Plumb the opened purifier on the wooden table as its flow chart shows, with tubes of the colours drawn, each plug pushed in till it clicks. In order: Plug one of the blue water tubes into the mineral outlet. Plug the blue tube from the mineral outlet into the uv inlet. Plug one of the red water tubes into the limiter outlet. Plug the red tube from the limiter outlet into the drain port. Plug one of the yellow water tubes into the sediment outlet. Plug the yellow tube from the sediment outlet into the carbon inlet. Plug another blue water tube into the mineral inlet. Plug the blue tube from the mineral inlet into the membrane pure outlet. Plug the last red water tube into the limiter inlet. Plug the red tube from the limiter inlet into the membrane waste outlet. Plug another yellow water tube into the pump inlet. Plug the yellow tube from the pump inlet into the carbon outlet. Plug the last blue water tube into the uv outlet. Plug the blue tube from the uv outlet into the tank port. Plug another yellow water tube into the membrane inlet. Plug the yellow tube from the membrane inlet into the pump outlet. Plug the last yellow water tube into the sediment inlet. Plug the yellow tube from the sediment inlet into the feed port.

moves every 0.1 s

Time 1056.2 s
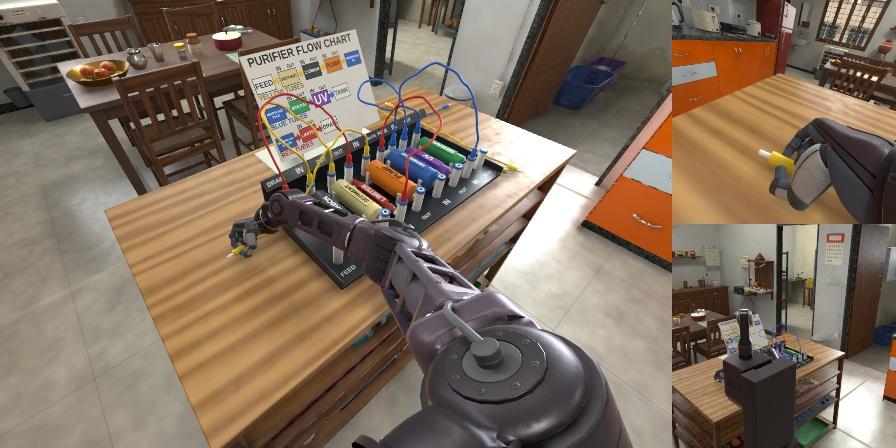C546 R441643366468587463427502569002t515528590i515548591m506536555r492533550l482533546e522594323 E459546

hold
Rm500501499r500501498l500501498
hold
hold
R501496499502499500500
R502492500504497500500m500501500r499501499l500501500
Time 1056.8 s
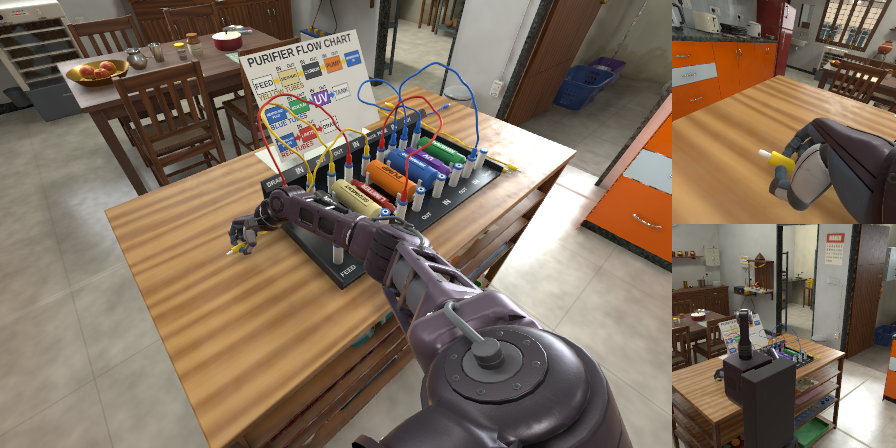C546 R441641366468588464427502568002t515528590i515548591m506537553r492534548l482534543e523593324 E459546

R504487502507495501500
R504482503510492501500
R505478504513490500500
R506476505515489500500
R507476505516489500500
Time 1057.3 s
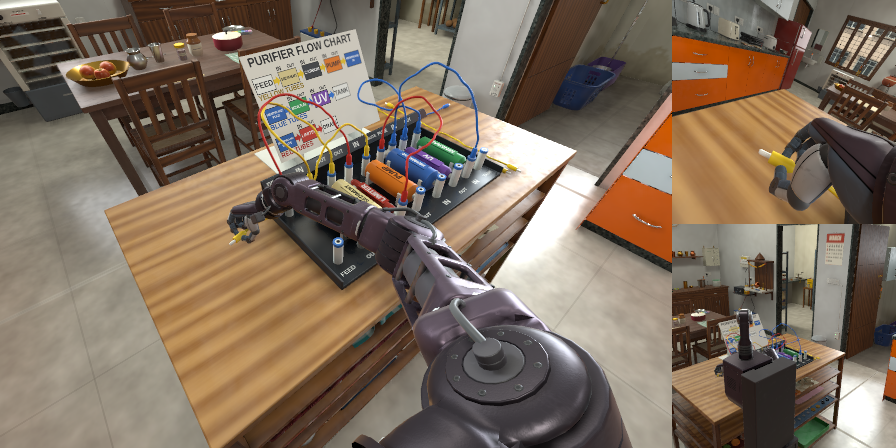C546 R443632369472593477418489556003t515528590i515548591m506538553r491535547l482535543e528590326 E459546

R508476504517489500500e516489505
R510477503517490500500e517488506
R511478503516490499500
R513480502516490499500
R515481500517490499500
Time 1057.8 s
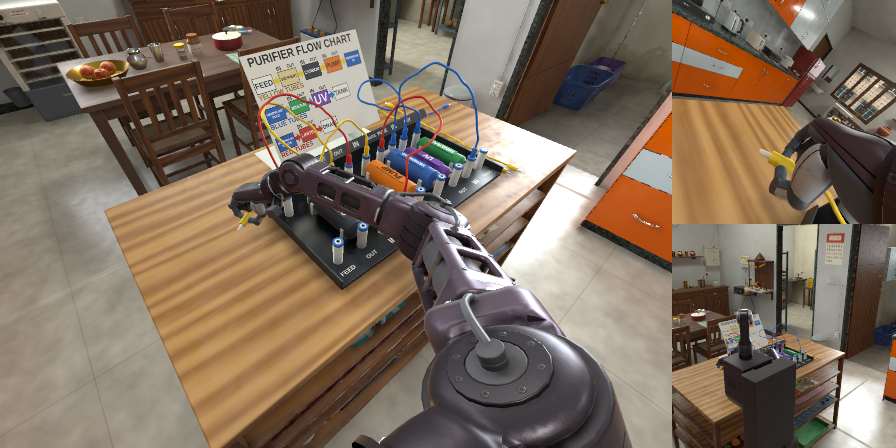C546 R449621372475597501409476534003t515528590i515548591m506538553r491535547l482535543e536585328 E459546

R517483499517490499500
R519484498517490498500
R520486498517490498500
R520487497517491498500
R520489496517491498500
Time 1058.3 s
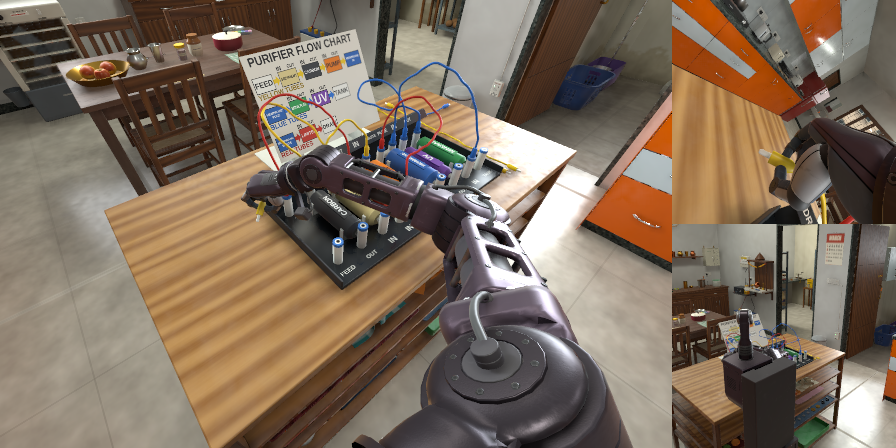C546 R459613373475593527405472509003t515528590i515548591m506538553r491535547l482535543e549580327 E459546

R521489496517492497500
R522490496517492497500
R522490496516492497500
R522491496515493497500
R520492496513494497500
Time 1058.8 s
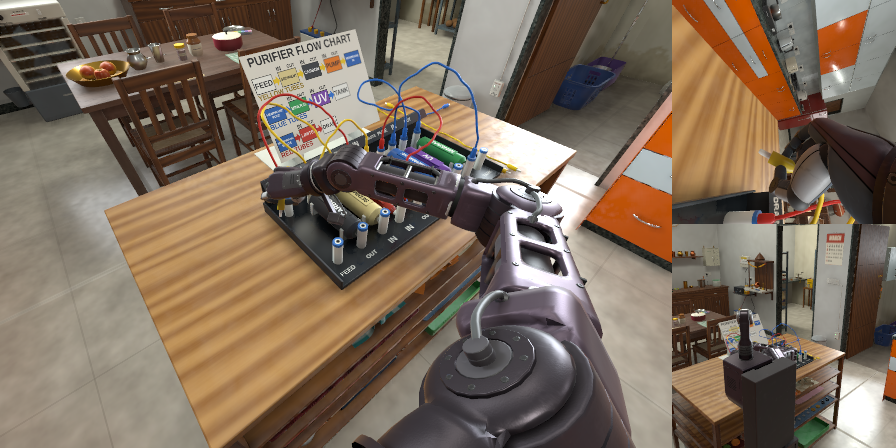C546 R470608372474583550403477488003t515528590i515548591m506538553r491535547l482535543e562574323 E459546

R515493496509496498500
R510495497505498499500
R505497499
hold
hold
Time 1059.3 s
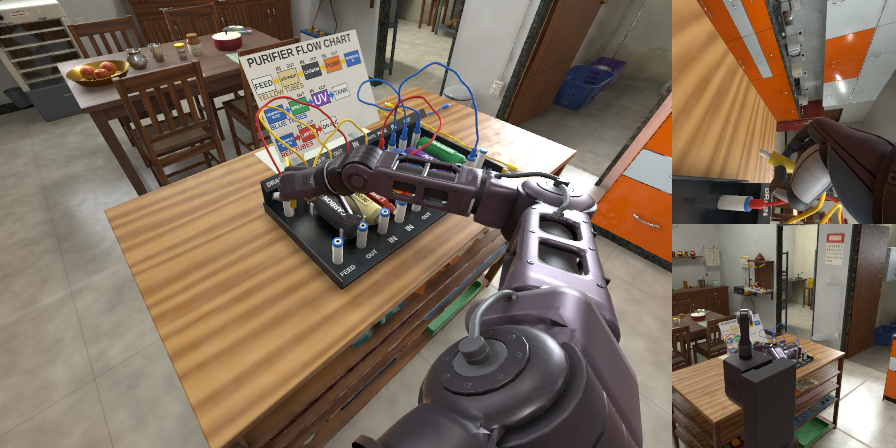C546 R475605372474578556404481482003t515528590i515548591m506538553r491535547l482535543e567570321 E459546

hold
hold
hold
R499500499
hold
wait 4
